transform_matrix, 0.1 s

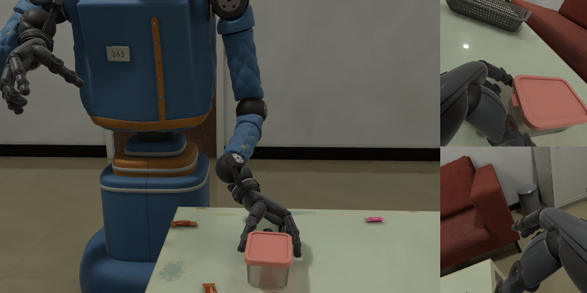R 566 -61 348, 35 71 -61, 87 -49 -8, 96, tips 17 -13 122, 29 106 124, 6 107 125, -18 107 121. L 562 346 26, 79 -10 -61, -6 -99 9, 63, tips 17 8 123, 28 -100 124, 6 -44 75, -13 -40 67. Camera 1277 289 436, -96 -6 -27, -6 100 -1
right matrix: 0.362 0.866 0.345 0.566 0.503 -0.493 0.710 -0.061 0.785 -0.083 -0.614 0.348; gripper: 0.096; thumb: 0.017 -0.013 0.122; index: 0.029 0.106 0.124; middle: 0.006 0.107 0.125; ring: -0.018 0.107 0.121
left matrix: 0.612 -0.061 0.788 0.562 0.034 -0.994 -0.103 0.346 0.790 0.090 -0.607 0.026; gripper: 0.063; thumb: 0.017 0.008 0.123; index: 0.028 -0.100 0.124; middle: 0.006 -0.044 0.075; ring: -0.013 -0.040 0.067

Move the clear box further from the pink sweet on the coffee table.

right matrix: 0.360 0.866 0.346 0.566 0.503 -0.493 0.710 -0.061 0.786 -0.082 -0.613 0.349
left matrix: 0.613 -0.062 0.787 0.571 0.034 -0.994 -0.105 0.344 0.789 0.091 -0.608 0.023; gripper: 0.064; index: 0.028 -0.100 0.125
